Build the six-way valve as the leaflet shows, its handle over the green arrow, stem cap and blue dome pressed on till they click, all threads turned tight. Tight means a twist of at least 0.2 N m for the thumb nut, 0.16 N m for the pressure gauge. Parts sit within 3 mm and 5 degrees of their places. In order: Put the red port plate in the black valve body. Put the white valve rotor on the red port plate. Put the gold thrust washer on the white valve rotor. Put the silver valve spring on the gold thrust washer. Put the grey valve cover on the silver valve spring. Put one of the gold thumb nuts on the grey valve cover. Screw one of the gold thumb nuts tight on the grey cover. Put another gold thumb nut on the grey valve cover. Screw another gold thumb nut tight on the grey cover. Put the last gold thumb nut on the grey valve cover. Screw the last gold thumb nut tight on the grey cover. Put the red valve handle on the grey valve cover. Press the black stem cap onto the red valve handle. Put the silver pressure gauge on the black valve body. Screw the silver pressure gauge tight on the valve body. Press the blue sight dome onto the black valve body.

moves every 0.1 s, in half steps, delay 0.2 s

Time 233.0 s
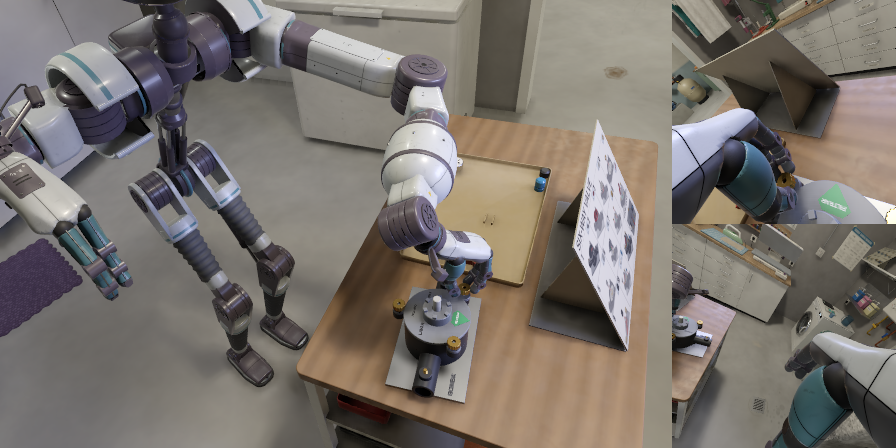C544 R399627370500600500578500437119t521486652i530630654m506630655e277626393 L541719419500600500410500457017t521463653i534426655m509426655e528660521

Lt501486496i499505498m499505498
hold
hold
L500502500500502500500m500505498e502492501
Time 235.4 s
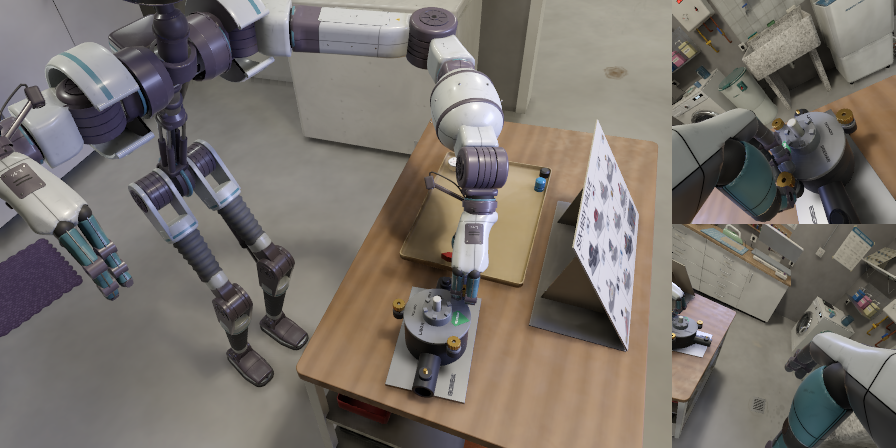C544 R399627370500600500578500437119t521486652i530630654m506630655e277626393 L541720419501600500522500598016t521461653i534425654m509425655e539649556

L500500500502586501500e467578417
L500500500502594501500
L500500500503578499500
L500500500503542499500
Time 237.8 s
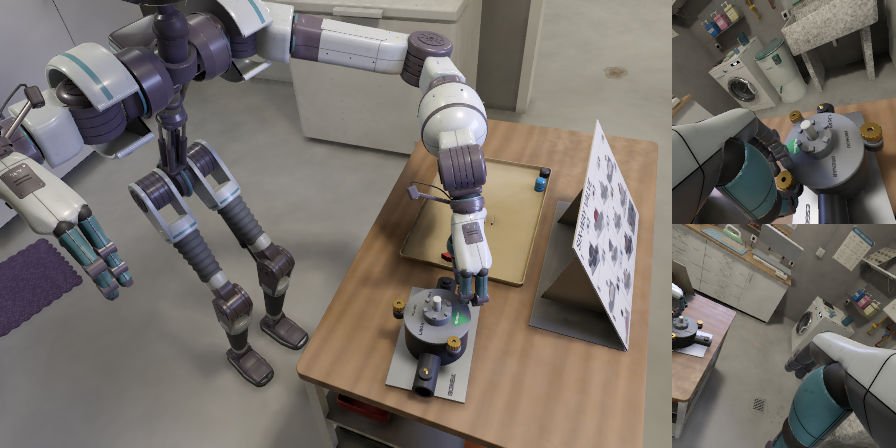C544 R399627370500600500578500437119t521486652i530630654m506630655e277626393 L542720419499600500476499597030t521467653i534417655m509416654e537664558

L499498497499408497500e489518452
L499498497499400497500
L497498496502392496500e477518409
L499500497502388496500
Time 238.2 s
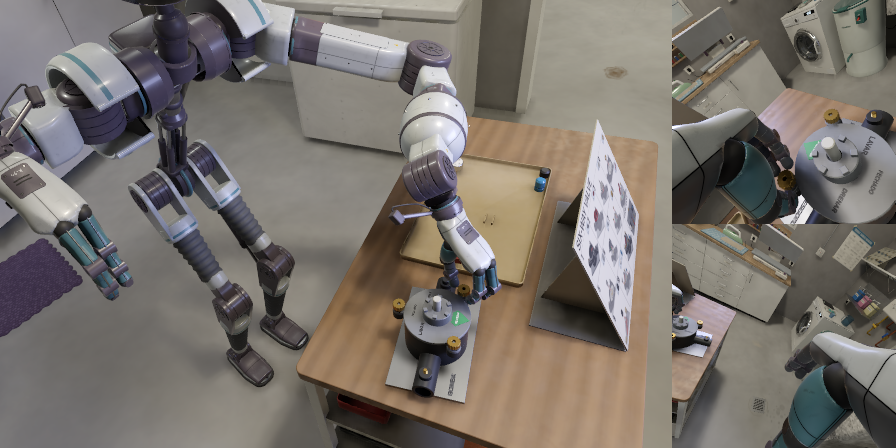C544 R399627370500600500578500437119t521486652i530630654m506630655e277627393 L542720419498600500424499565030t521467653i534417655m509416654e535668554

L500498496502386496500e460520382
L497500496504388497500e456518382
L497496496504404497500e464492396
L496500498505420498500e485438416
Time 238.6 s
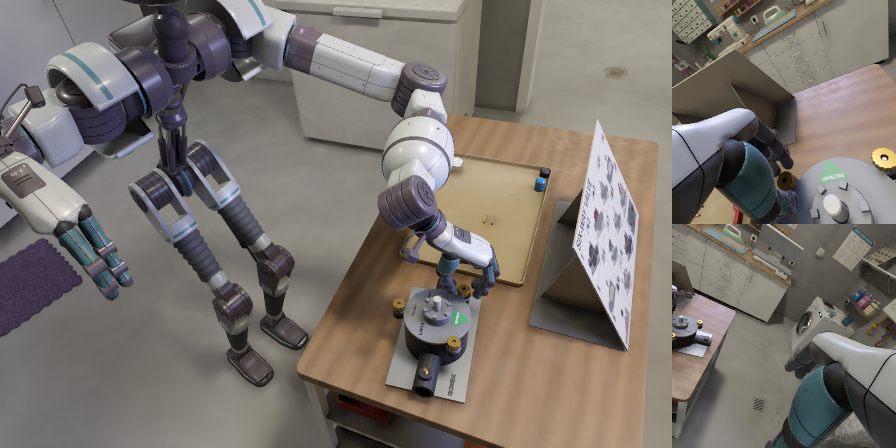C544 R399627370500600500578500437119t521486652i530630654m506630655e277626393 L542720419498600498400498492030t521467653i534417655m509416654e530673535

L501496498504430497500e499394428
L503494499504440497500e498396438
L500496500503454499500e494428452
L501498498501470498500e493458469
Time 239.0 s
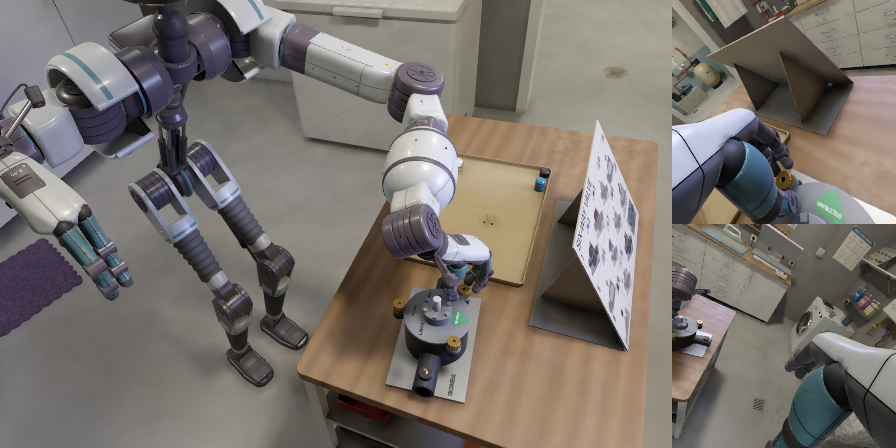C544 R399627370500600500578500437119t521486652i530630654m506630655e277626393 L541720418499600499417499445030t521467653i534417655m509416654e526664518

L501498498500486500500
hold
hold
Li500501500
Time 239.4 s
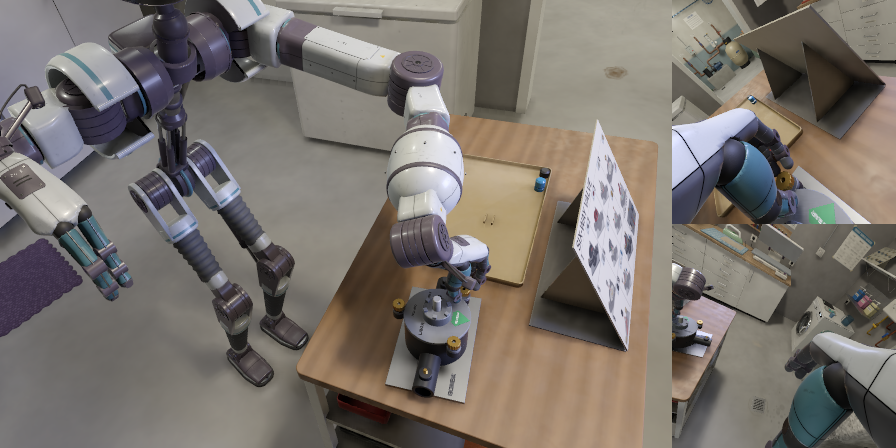C544 R399627370500600500578500437119t521486652i530630654m506630655e277626393 L541720418500600500432500427030t521467653i534417655m509416654e525654511

L498500499500502500500t500497500i500504500m500504500e501490498
L498500499500504500500t500496500i500505500m500505500e503482499
L500500500500506500500t500496500i500506500m500505500e504478500
L502500501500508500500t500496500i500506500m500505500e505478503
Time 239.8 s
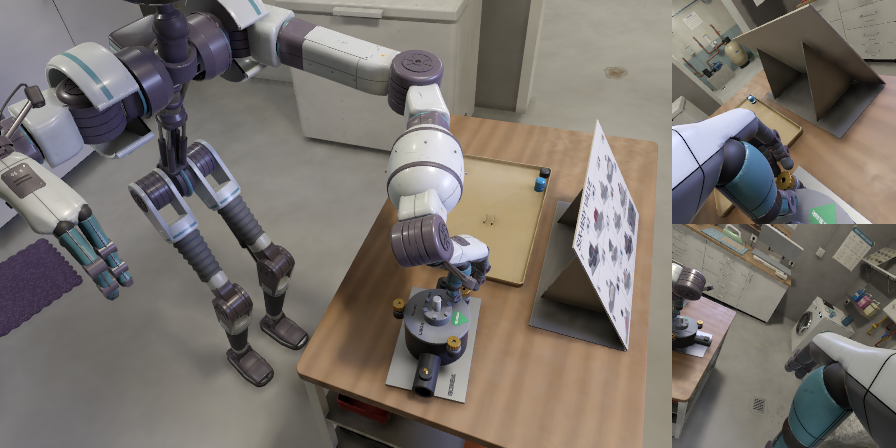C544 R399627370500600500578500437119t521486652i530630654m506630655e277626393 L541720418500600500431500428026t521466653i534419655m509418654e525653511

L500500500500516500500t500496500i500506500m500505500e510468507
L500500500500530500500t500501500i499501500m500505500e514456516
L500500500500558500500t500498499i499503499m500501499
L500498500500584500500t500493498i499504498m500502499e535458568
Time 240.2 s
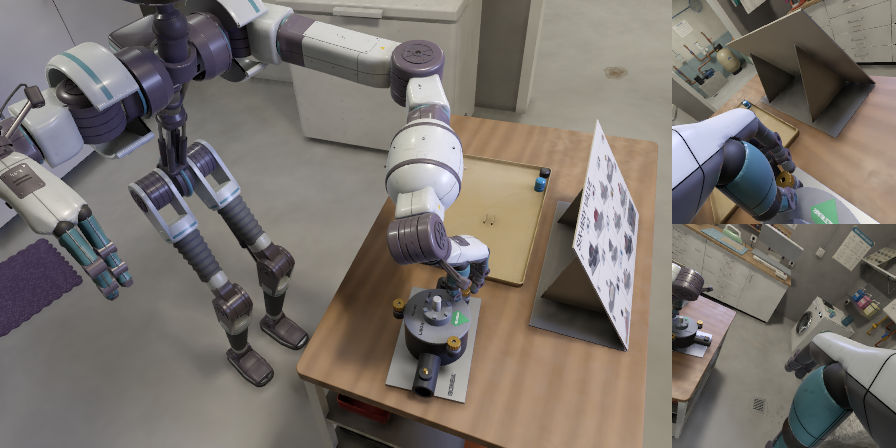C544 R399627370500600500578500437119t521486652i530630654m506630655e277626393 L541720418500600500425500434019t521463654i534425655m509424655e526648512

L499502502499600502500t501488497i499506498m500503498
L499498502499604502500t501488497i499506498m500504498
L501500503497604501500t501488497i499507498
L499498502497602501500t500488497m500505498
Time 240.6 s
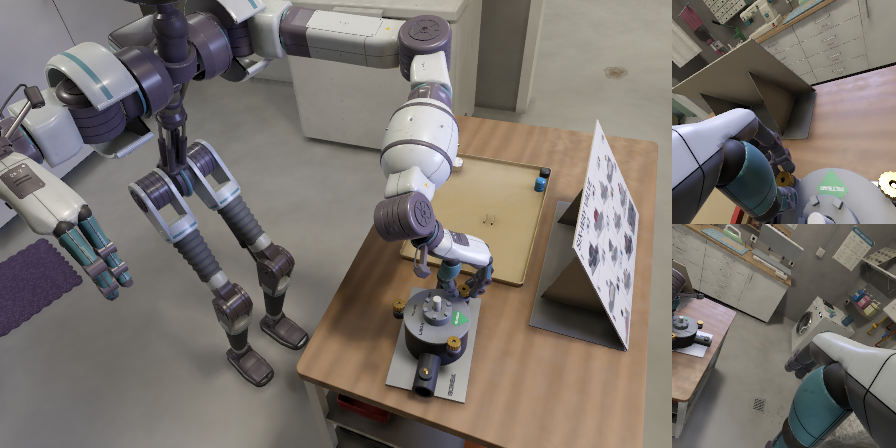C544 R399627370500600500578500437119t521486652i530630654m506630655e277626393 L541720418500600501402500479018t522462653i534425655m509424654e532640523

L499498502496602503500e527488600
L500498500496602503500
L500498500496594503500e514488573
L500498500496586503500
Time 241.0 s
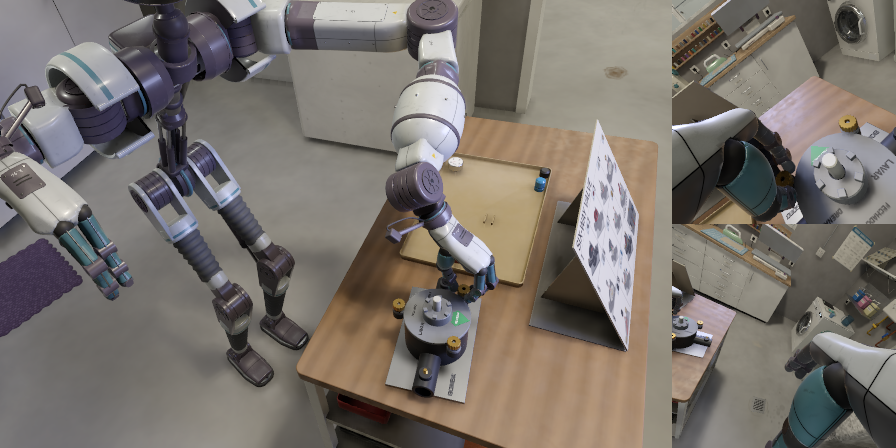C544 R399627370500600500578500437119t521486652i530630654m506630655e277626393 L541720418501600501418500557017t522461653i534425655m509424654e538637542

L500498500498576504500
L500498500498566504500e503490520
L500498500498560504500
L501498498498556504500
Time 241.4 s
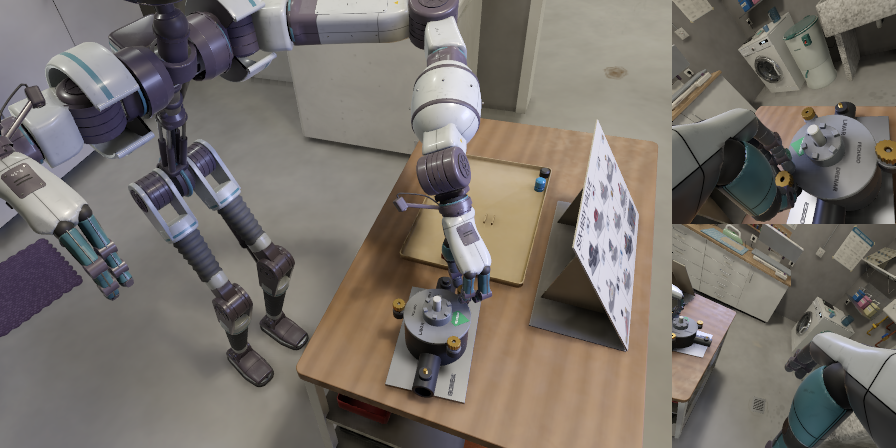C544 R399627370500600500578500437119t521486652i530630654m506630655e277626393 L541720419501600501464499593016t521461653i534425655m509424654e540635553

L501498498499556502500
L498498499499556502500
L499496497499556502500e496572495
L499496497499560502500e490598488
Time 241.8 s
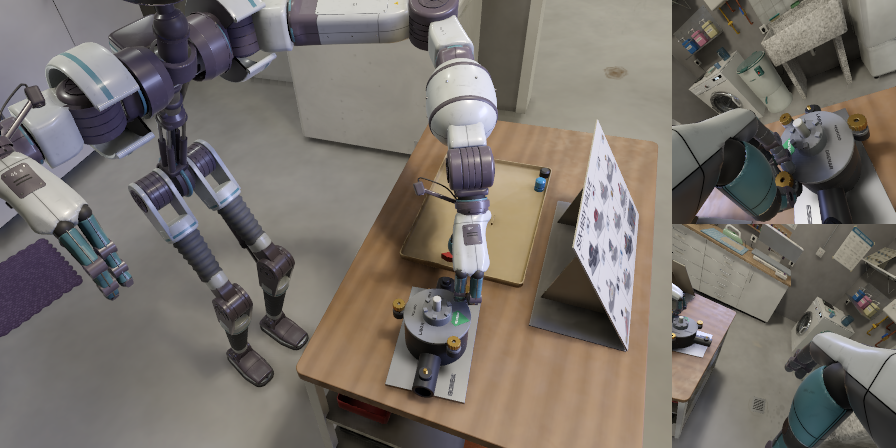C544 R399627370500600500578500437119t521486652i530630654m506630655e277626393 L541720419501600501503499600016t521462653i534426655m509424654e540636554

L499498497500570500500e480610469
L501496498500578500500e472600445
L498498499500586500500
L499498497502596501500
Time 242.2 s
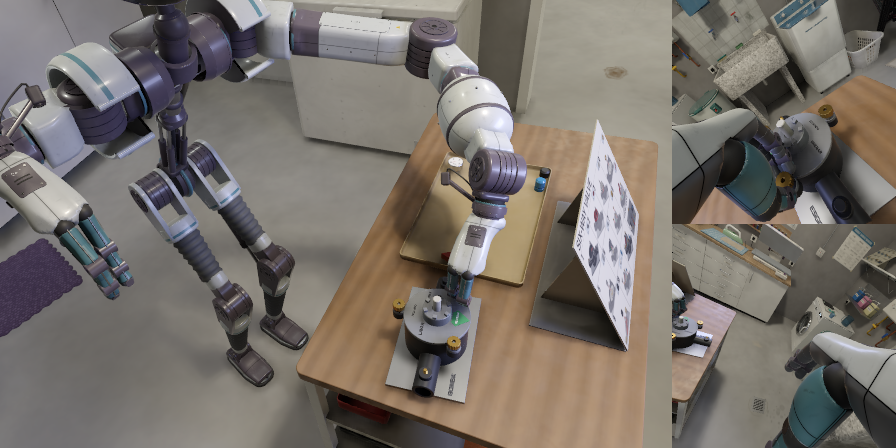C544 R399626370500600500578500437119t521486652i530630654m506630655e277627393 L541720418500600500541500591017t521462653i534426655m509424654e538653551

L499496497503576499500
L499496497503540499500
L498496499
hold
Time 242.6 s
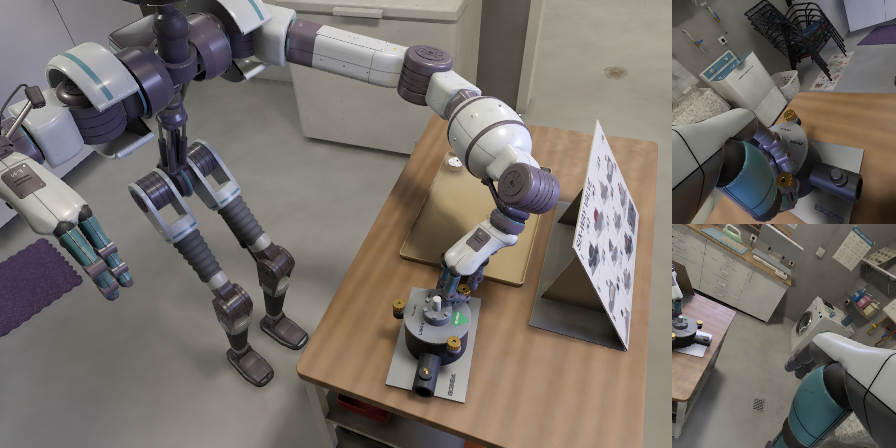C544 R399627370500600500578500437119t521486652i530630654m506630655e277626393 L541720418499600499585501553017t522462653i534426655m509425654e533662535

Li499505498
L498496499503498499500t500494498i499502499m500502499
L498496499500496500500t501500500i500499500m500501500
L498498499500490500500t500501500m500499500
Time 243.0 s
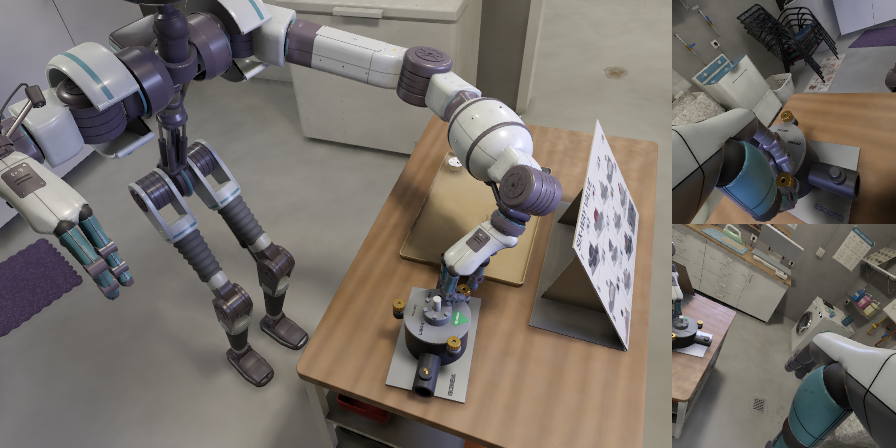C544 R399627370500600500578500437119t521486652i530630654m506630655e277626393 L541720418500600500588500548017t522462653i534426654m509425654e532661532

L498498499500482500500i500499500
L500498500501458498500t500501500i500499500m500498500
L500500500501426498500i500498500m500497500e527474582
L499500502500410500500t500505500i500494500m500492500e534434590
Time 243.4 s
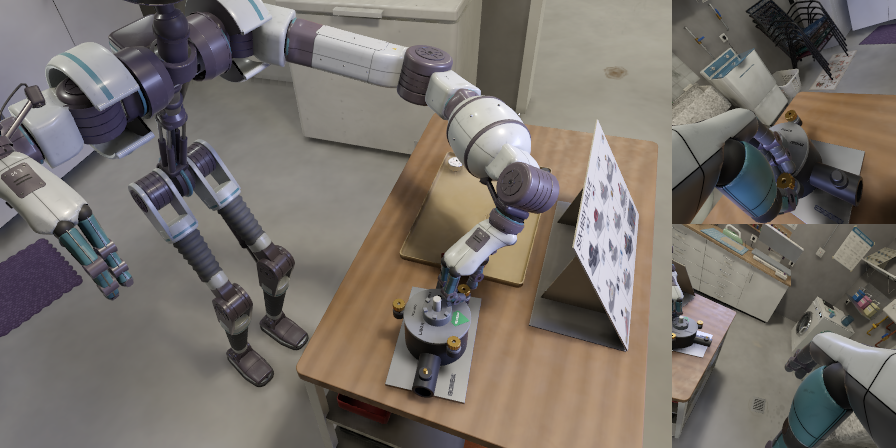C544 R399627370500600500578500437119t521486652i530630654m506630655e277626393 L541720418500600500584500554020t522465653i534425655m509425654e533662534

L500498504497416501500i500493500m500494500e530416577
L498500504497428501500
L499504502497434501500t500499500e513452545
L500502500497436501500
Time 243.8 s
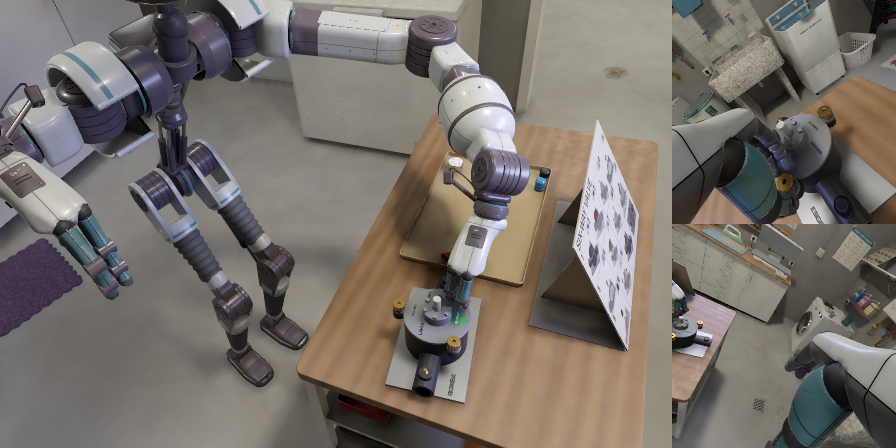C544 R399626371500600500578500437119t521486652i530630654m506630655e277626393 L541719418500600501538499592031t521469653i534418655m509418654e538651549

L502500501498438499500t500498500i499500500e507446517
L501500503500442500500
L499500502501442498500e501466498
L499504502501438498500
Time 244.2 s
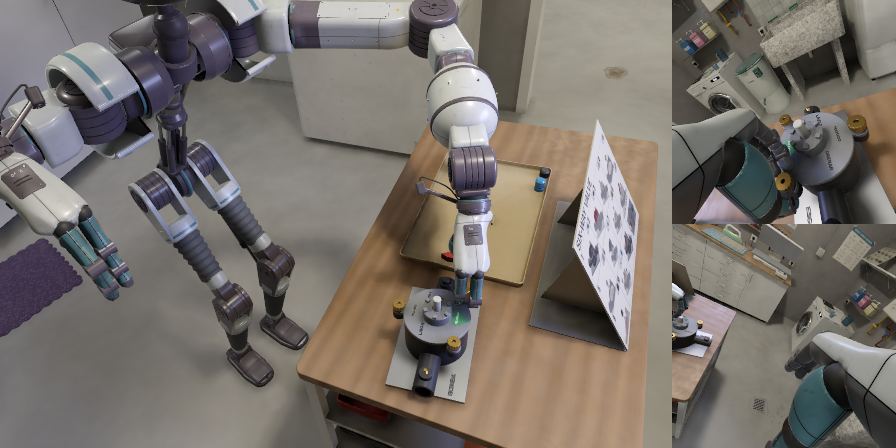C544 R399627370500600500578500437119t521486652i530630654m506630655e277626393 L541720418499600501500499600031t522468653i534417655m509417654e540641555

L500500500499434497500
L500502500499432497500e498508478
L501500498501424498500
L503500499501410498500e490510441
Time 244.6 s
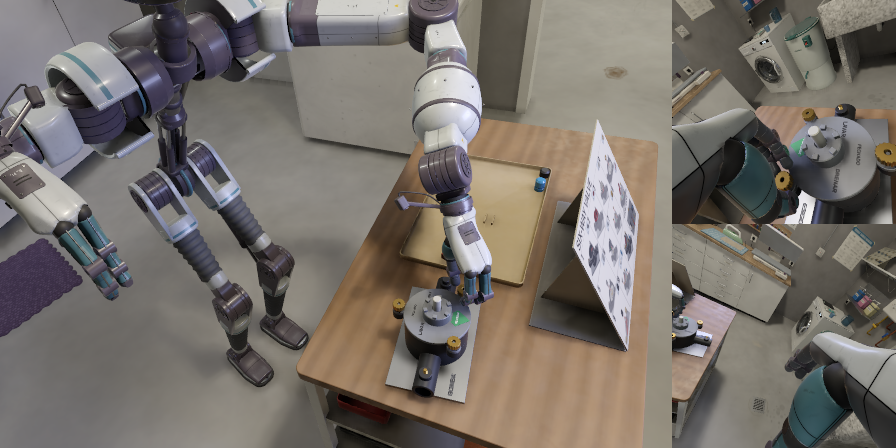C544 R399627370500600500578500437119t521486652i530630654m506630655e277626393 L541720419499600500452499588030t522468653i533417655m509417654e540638554

L500500500502398496500
L501500498502390496500e477512402
L499502497504386497500
L501500498505386498500e463522386
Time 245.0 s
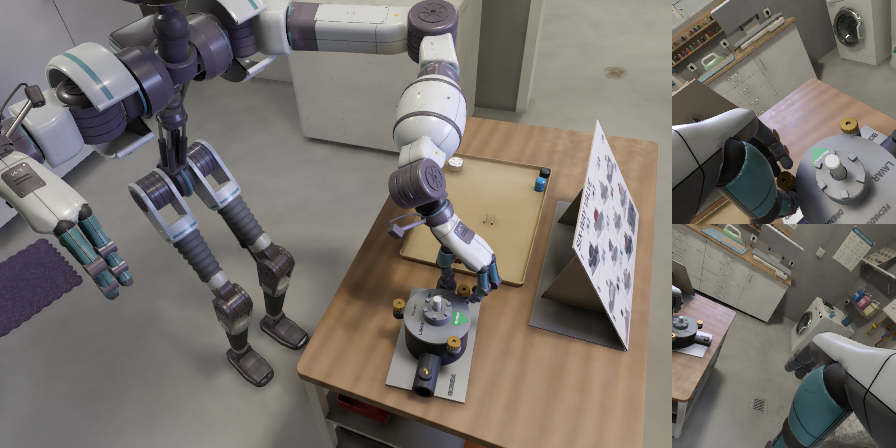C544 R399626370500600500578500437119t521486652i530630654m506630655e277627393 L541720418499600499409499541030t522468653i533417655m509417654e539640544

L500500500505386498500
L500500500505386498500e452508389
L497502501505402498500e455478400
L500496500505432498500e466462426
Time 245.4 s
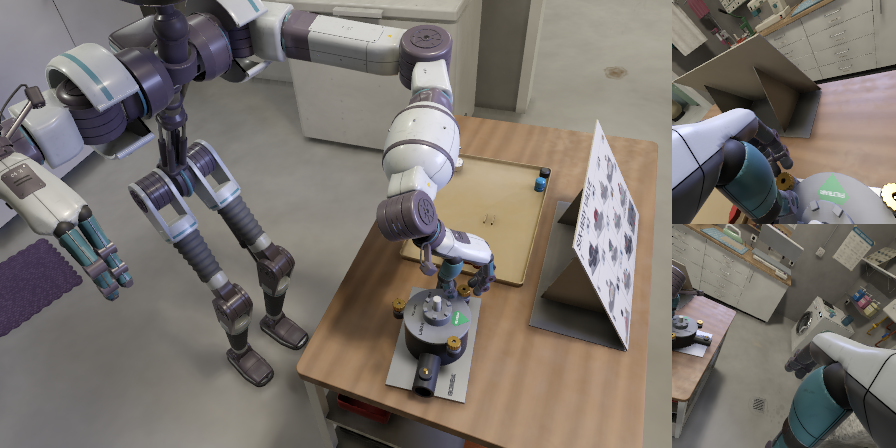C544 R399627370500600500578500437119t521486652i530630654m506630655e277627393 L541720418499600498404498472030t522468653i533417655m509417654e532646524

L499500502505462498500e479476458
hold
hold
hold
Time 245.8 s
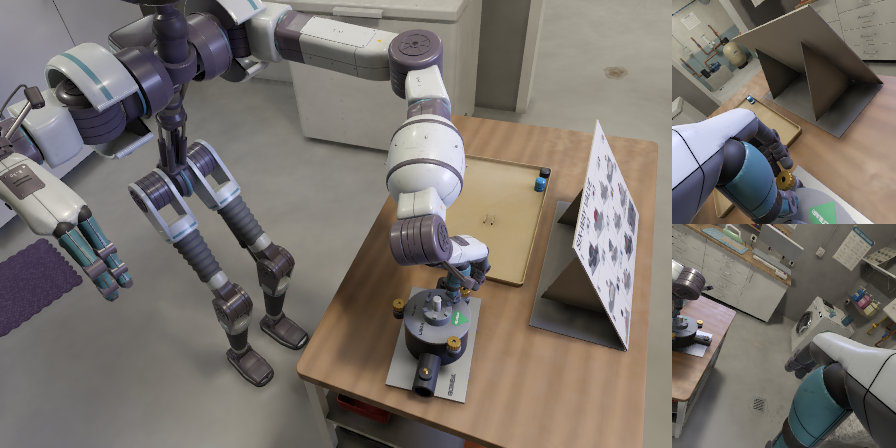C544 R399627370500600500578500437119t521486652i530630654m506630655e277626393 L541720418500600499431499428030t522468653i533417655m509417654e526641510

hold
L500500500500502500500t500496500i500503500m500503500e501490498
L500500500500504500500t500494500i500505500m500505500e501482498
L500500500500506500500e500478500
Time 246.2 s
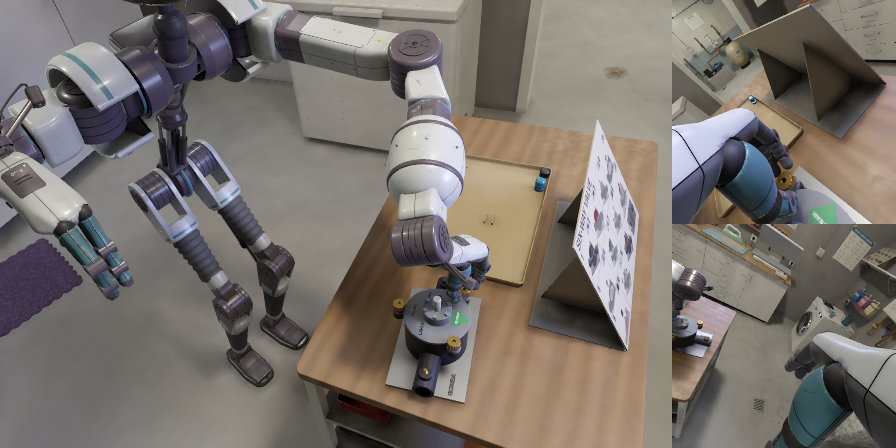C544 R399627370500600500578500437119t521486652i530630654m506630655e277626393 L541720418500600500432500427030t522468653i533417655m509417654e526641509

L500498500500508500500t500495500i500505500m500505500e500478500
L500500500500516500500t500500499i500505500m500505500e504480509
L499502502500528500500i500505500m500505500
L502500501499558502500t500495499i500501500m499500500
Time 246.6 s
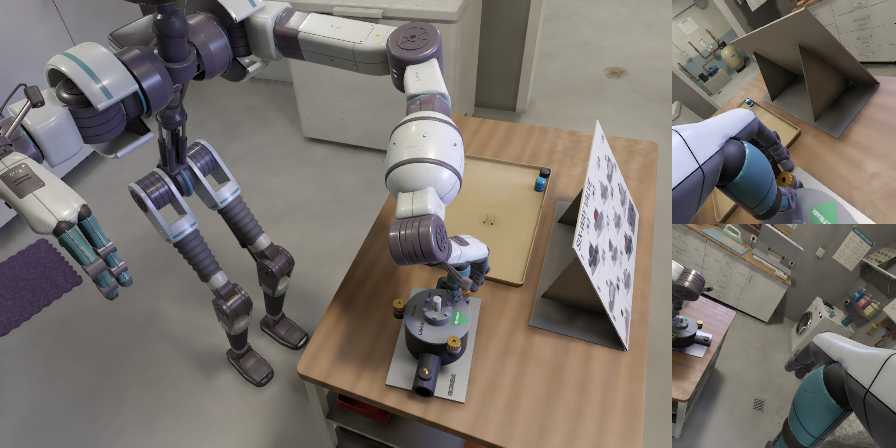C544 R399626370500600500578500437119t521486652i530630654m506630655e277626393 L541720418500600500429500430021t522463654i533422655m509422654e526637509

L502500501499586502500t500489498i500502499m499501499e534466565
L500500500499600502500t501485497i499505498m499503498e540476584
L499500502498602499500t501485496m500505498
L501500503497602501500i499507498e538488601
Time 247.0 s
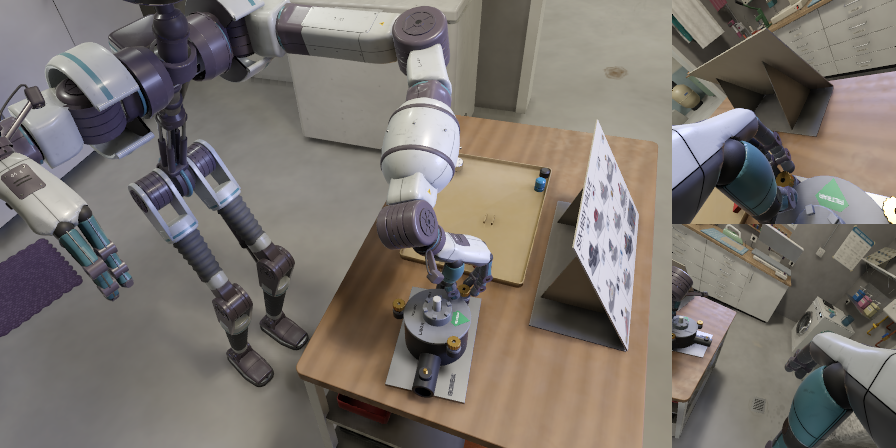C544 R399627370500600500578500437119t521486652i530630654m506630655e277626393 L541720418500600501405500470018t522462653i534424655m509424654e530632516

L501498503497604501500t500487497e531480600
L502498501496604503500
L502498501496602503500e521490590
L502500501496592503500
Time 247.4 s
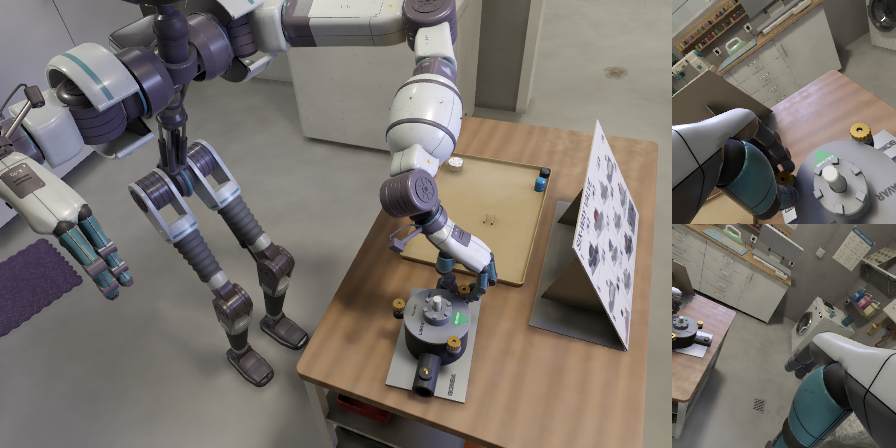C544 R399626370500600500578500437119t521486652i530630654m506630655e277627393 L541720418501600502409500542016t522460653i534424655m509424655e536629534

L502500501496580503500e509488552
L500500500498572504500
L501500498498564504500
L501500498498556504500
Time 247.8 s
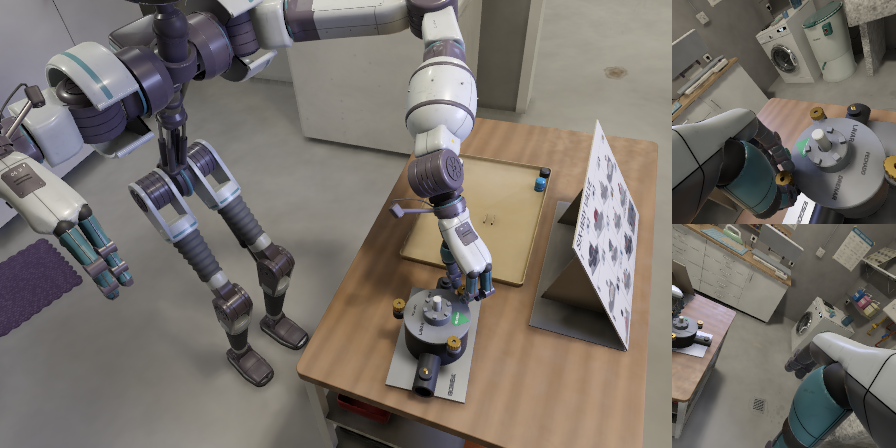C544 R399627370500600500578500437119t521486652i530630654m506630655e277626393 L541720419501600501451500587016t522460653i534424655m509424655e539626548

L501498498498552504500
L501498498497550501500e502516505
L499498497497550501500e503546506
L499498497499552502500e503578508
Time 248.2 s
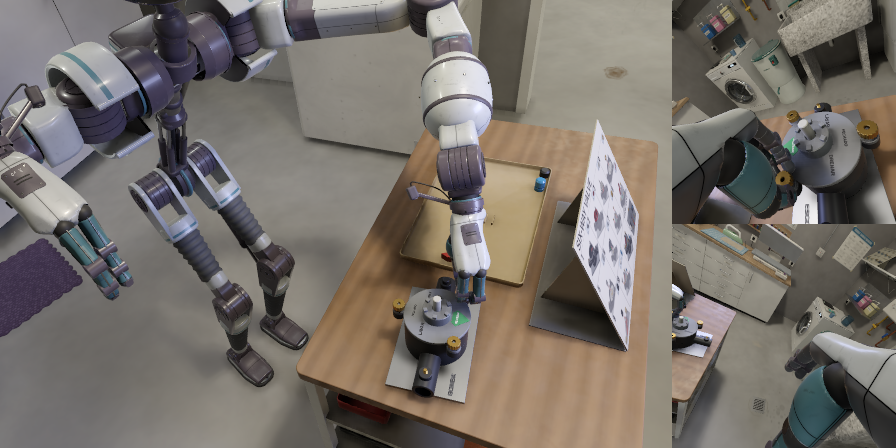C544 R399627370500600500578500437119t521486652i530630654m506630655e277626393 L541720419500600501485499599016t521460653i534424655m509424655e540626551

L499498497499552502500e499598506
L499498497499556502500e493600492
L499498497500566500500e484610469
L499498497500578500500e474610446
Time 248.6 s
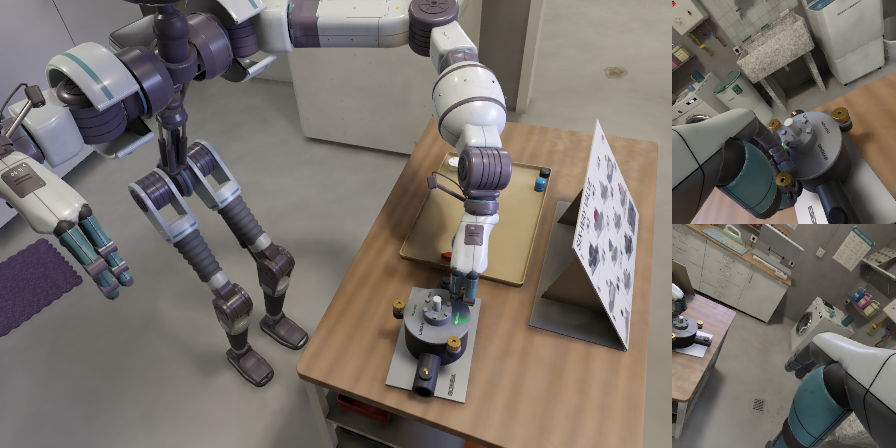C544 R399626370500600500578500437119t521486652i530630654m506630655e277626393 L541720419500600500521500598016t521461654i534425655m509424655e540639553

L499498497502588501500e468580418
L499498497502596501500
L497498496502572501500
L497496496503536499500
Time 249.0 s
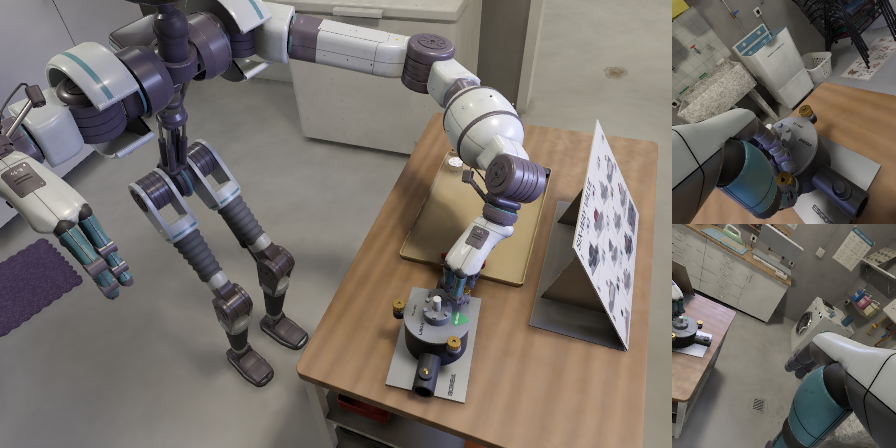C544 R399626370500600500578500437119t521486652i530630654m506630655e277626393 L541720419500600499567501574016t522461654i534425655m509424655e536659544

hold
hold
L498498499503496499500t499488496
L496498498502494501500t500494498i499502499m500502499
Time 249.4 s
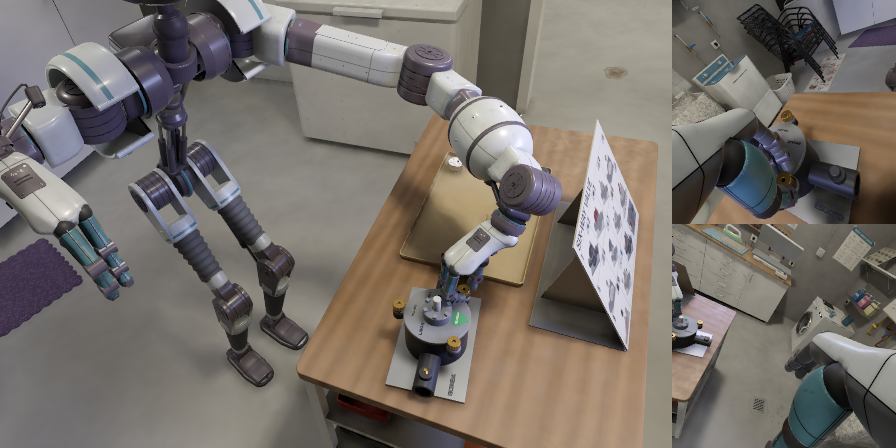C544 R399627370500600500578500437119t521486652i530630654m506630655e277626393 L541720419500600499588500548016t522461654i534425655m509425654e533660533

L496498498502488501500t500501500i500499500m500499500
L498498499500476500500
L498498499501444498500i500499500m500498500e518496561
L498500499503416499500t500499500i500499500m500498500e528468589
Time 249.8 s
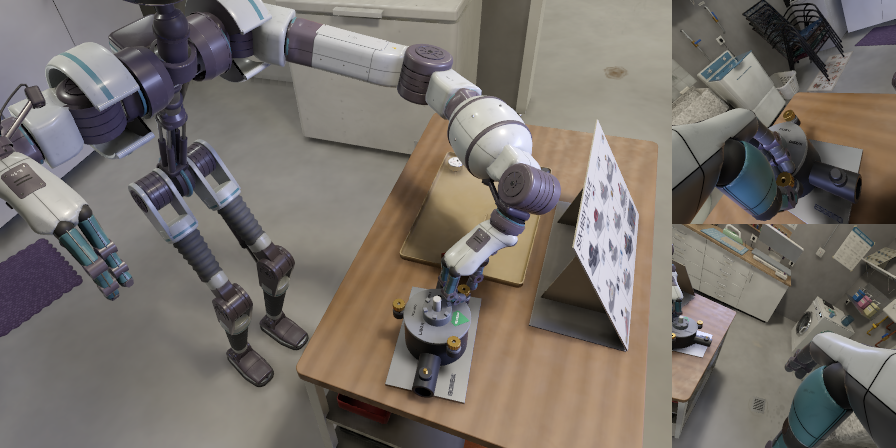C544 R399627370500600500578500437119t521486652i530630654m506630655e277626393 L541720418500600500585501553019t522463654i534424655m509425654e533660534

L499498502500410500500t501500500i500498500m500497500e532432586
L496498503497422501500t501504499i500494500m500494500e526416568
L496498503497430501500t501504499i500494500
L499502502497434501500t500503499m500496500e511444535
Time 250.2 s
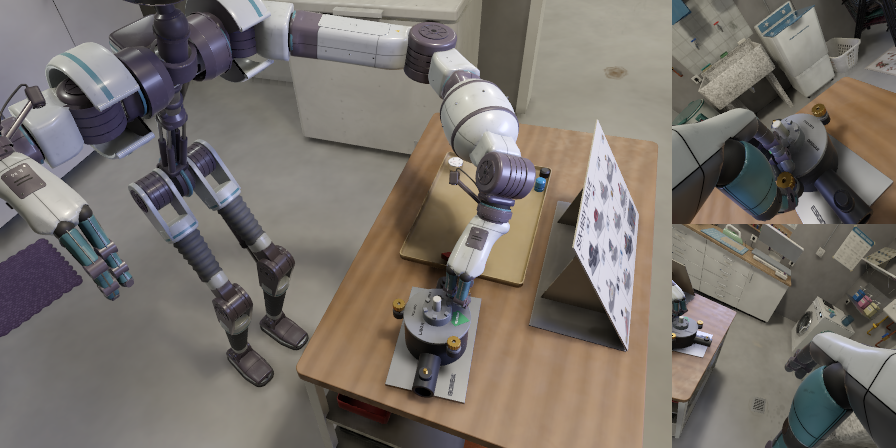C544 R399627370500600500578500437119t521486652i530630654m506630655e277626393 L541720418500600501545499589023t522465654i534422655m509422654e538654547

L501502503498438499500t499500500
L502498501498442499500e505442507
L499500502500442500500
L499500502500440500500
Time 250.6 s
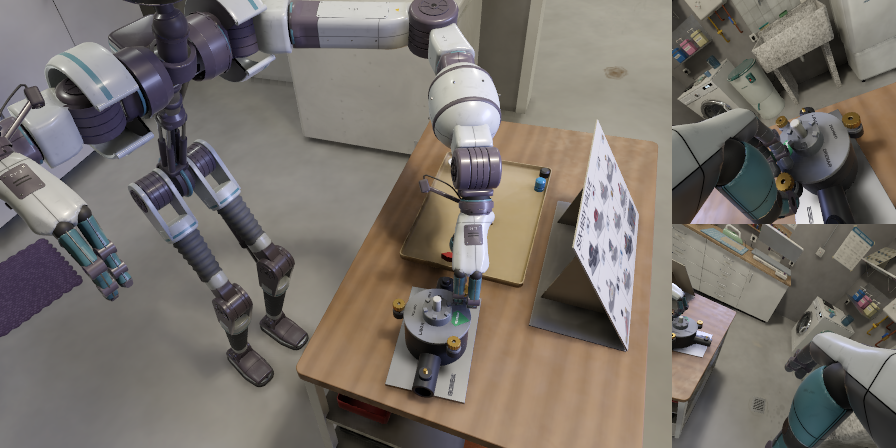C544 R399627370500600500578500437119t521486652i530630654m506630655e277626393 L541720418500600500502500600031t522468653i534417655m509417654e540641555

L500500500501438498500
L501500498501436498500e498498483
L501500498501430498500
L503500499501418498500e493508453
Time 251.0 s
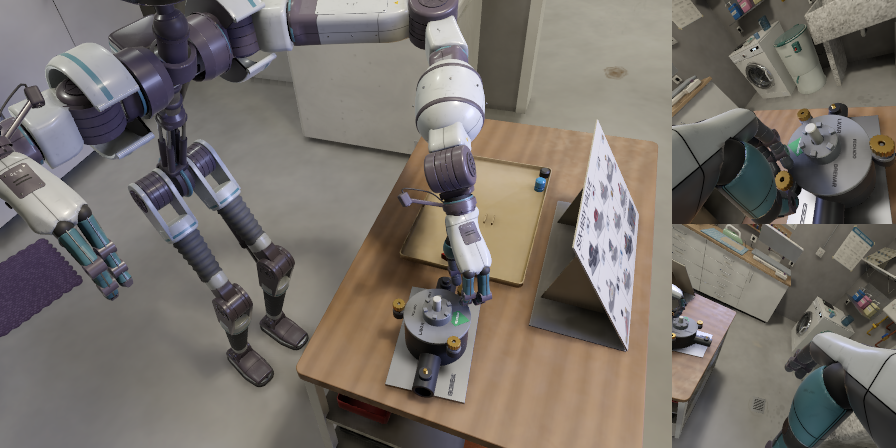C544 R399627370500600500578500437119t521486652i530630654m506630655e277627393 L541720419499600500460499592030t521467653i534417655m509417654e540635554

L501500498502404496500
L499498497502394496500e482512414
L499500497502388496500
L501498498504386497500e467518390
